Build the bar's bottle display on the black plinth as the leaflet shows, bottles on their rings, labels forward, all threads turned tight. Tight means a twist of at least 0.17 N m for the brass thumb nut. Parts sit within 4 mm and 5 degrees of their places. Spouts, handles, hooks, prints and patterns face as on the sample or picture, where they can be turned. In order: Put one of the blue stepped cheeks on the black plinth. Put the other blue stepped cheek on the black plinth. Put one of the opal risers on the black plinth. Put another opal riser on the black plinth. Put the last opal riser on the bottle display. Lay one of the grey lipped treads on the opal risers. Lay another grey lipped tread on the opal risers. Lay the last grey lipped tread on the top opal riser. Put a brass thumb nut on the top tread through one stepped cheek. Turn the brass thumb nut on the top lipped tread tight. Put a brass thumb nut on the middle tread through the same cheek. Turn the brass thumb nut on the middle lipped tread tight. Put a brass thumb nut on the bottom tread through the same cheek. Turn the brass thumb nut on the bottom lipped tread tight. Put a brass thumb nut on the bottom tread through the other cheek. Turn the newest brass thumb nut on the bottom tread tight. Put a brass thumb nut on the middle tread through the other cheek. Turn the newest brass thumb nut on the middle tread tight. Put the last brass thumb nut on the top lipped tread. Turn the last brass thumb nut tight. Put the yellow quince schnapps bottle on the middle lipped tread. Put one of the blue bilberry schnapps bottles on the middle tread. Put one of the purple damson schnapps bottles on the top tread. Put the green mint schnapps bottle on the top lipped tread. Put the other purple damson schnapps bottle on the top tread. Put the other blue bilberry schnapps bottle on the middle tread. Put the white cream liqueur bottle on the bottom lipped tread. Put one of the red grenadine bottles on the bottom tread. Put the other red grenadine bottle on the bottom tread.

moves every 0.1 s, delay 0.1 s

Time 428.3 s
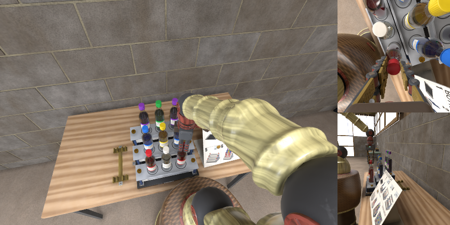C551 R520664334500600499511500599027e542536251

R503501501500499500500
R504503501500498500500
R504505501500497500500
R502505501
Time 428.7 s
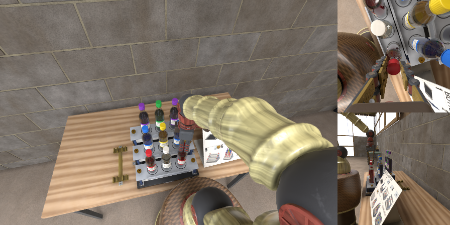C551 R521666335500600500509500600027e541536253

R502504500
R501502499
R501501499
hold
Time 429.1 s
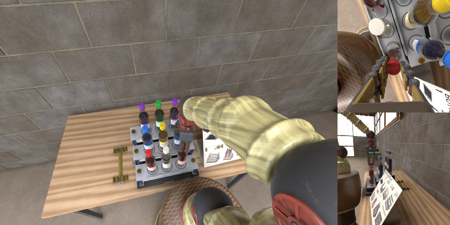C551 R521668335501600500508500600027e541536254

hold
R502503499500500501520
hold
hold
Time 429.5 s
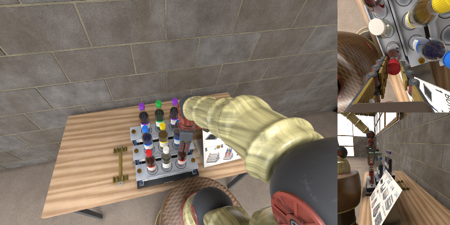C551 R521668336500600500508500600027e540536254

R501503499
hold
hold
hold
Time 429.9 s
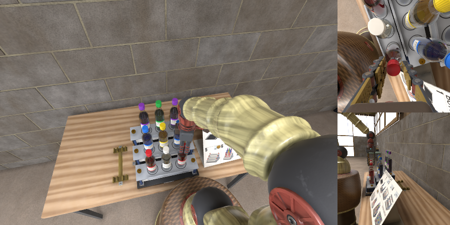C551 R521669335500600499508501600041e540536255

hold
R501495499
R501489500
R502480500
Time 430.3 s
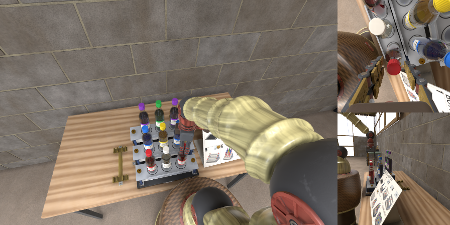C551 R521667335500600500508500600047e541536253

R504472499
R514468497500500500523
R529466496
R542469494
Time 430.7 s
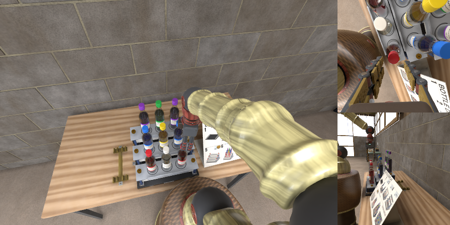C551 R525656335500600500508500600047e542536246

R549473493
R548478494
R541482495
R531487496
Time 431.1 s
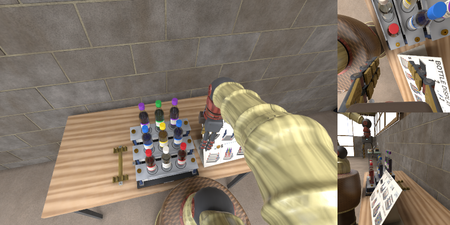C551 R545645333498600500508500600070e533537237

R521492497
R512495498
R506498499
hold
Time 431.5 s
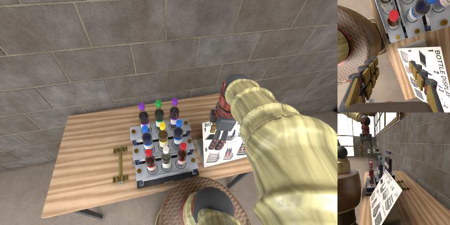C551 R551643332499600500508500600070e531537236

R501499500
hold
hold
hold
R503499500
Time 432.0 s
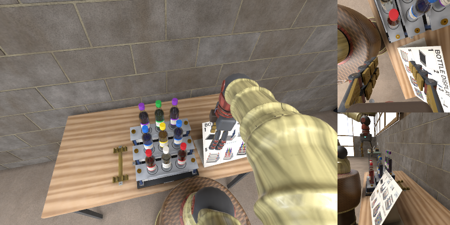C551 R551643332500600500508500600070e531537236

hold
hold
R501499500
hold
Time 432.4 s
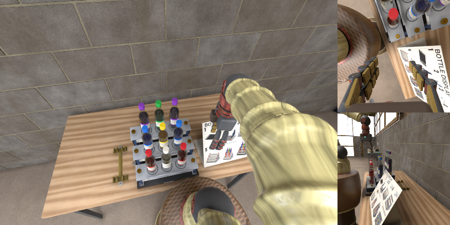C551 R551643332500600500508501600070e531537237

hold
hold
hold
hold
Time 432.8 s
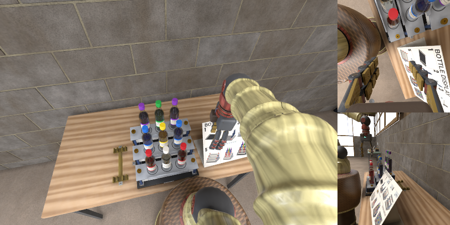C551 R551643332500600500508500600070e531537237

hold
hold
hold
hold
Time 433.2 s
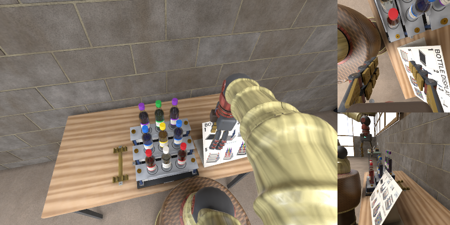C551 R551643332500600500508500600070e531537237

done
